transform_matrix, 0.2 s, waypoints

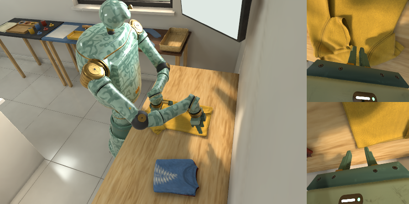R 586 -114 70, 31 -1 -95, 0 100 -1, 39. L 306 -54 38, 0 16 -99, -1 -99 -16, 10. Base. Camera 638 -839 1015, -30 64 -71, 94 34 -9
right matrix: -0.952 0.001 0.308 0.586 -0.002 1.000 -0.007 -0.114 -0.308 -0.007 -0.952 0.070; gripper: 0.039
left matrix: 1.000 -0.006 -0.004 0.306 -0.005 -0.986 0.164 -0.054 -0.005 -0.164 -0.986 0.038; gripper: 0.010
base: 0.000 0.000 0.000

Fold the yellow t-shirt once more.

right matrix: -0.952 0.001 0.308 0.587 -0.002 1.000 -0.007 -0.115 -0.308 -0.007 -0.952 0.066
left matrix: 1.000 -0.006 -0.007 0.304 -0.006 -0.994 0.112 -0.074 -0.008 -0.112 -0.994 0.053; gripper: 0.016
